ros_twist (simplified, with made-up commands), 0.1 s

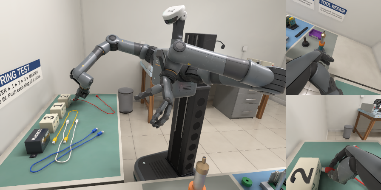R 601 -312 35, 53 -16 -83, -50 -85 -16, 0, tips 18 36 123, 24 58 125, 6 45 63, -14 43 56. L 392 374 251, 78 -12 -62, 18 -90 40, 96, tips 17 13 122, 29 -106 123, 6 -107 125, -18 -107 121. Base. Camera 615 848 506, -38 -85 -36, -92 38 5

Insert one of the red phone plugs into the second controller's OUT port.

right_twist: {linear: {x: 0.000, y: 0.000, z: 0.000}, angular: {x: -0.03, y: 0.05, z: 0.21}}
right_gripper: {position: 0.000}
right_thumb: {thumb_x: 0.000, thumb_y: 0.000, thumb_z: 0.000}
right_index: {index_x: 0.000, index_y: 0.000, index_z: 0.000}
right_middle: {middle_x: 0.000, middle_y: 0.000, middle_z: 0.000}
right_ring: {ring_x: 0.000, ring_y: 0.000, ring_z: 0.000}
left_twist: {linear: {x: 0.000, y: 0.000, z: 0.000}, angular: {x: 0.00, y: 0.00, z: 0.00}}
left_gripper: {position: 0.096}
left_thumb: {thumb_x: 0.000, thumb_y: 0.000, thumb_z: 0.000}
left_index: {index_x: 0.000, index_y: 0.000, index_z: 0.000}
left_middle: {middle_x: 0.000, middle_y: 0.000, middle_z: 0.000}
left_ring: {ring_x: 0.000, ring_y: 0.000, ring_z: 0.000}
cmd_vel: {linear: {x: 0.000, y: 0.000}, angular: {z: 0.00}}
